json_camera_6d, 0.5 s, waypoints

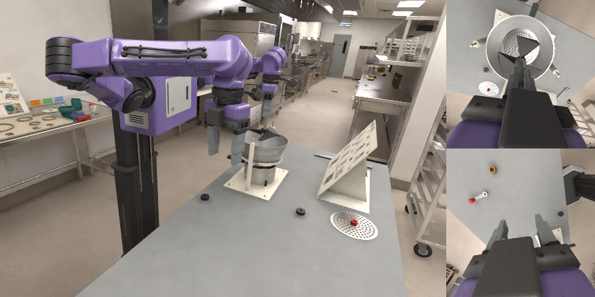R 3 12 605, -5 92 38, -75 -29 60, 60. L 177 -142 1053, -6 92 38, 32 -35 88, 13. Base. Camera 567, 6 -92 -38
{"right": {"position": [0.003, 0.012, 0.605], "rotation": [-0.662, 0.257, -0.704, -0.748, -0.287, 0.598], "gripper": 0.060}, "left": {"position": [0.177, -0.142, 1.053], "rotation": [-0.947, -0.176, 0.269, 0.315, -0.346, 0.884], "gripper": 0.013}, "base": [0.000, 0.000, 0.000]}

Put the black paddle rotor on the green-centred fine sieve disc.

{"right": {"position": [0.003, 0.012, 0.605], "rotation": [-0.662, 0.256, -0.704, -0.748, -0.286, 0.598], "gripper": 0.060}, "left": {"position": [0.175, -0.117, 1.060], "rotation": [-0.949, -0.175, 0.264, 0.310, -0.349, 0.884], "gripper": 0.000}, "base": [0.000, 0.000, 0.000]}
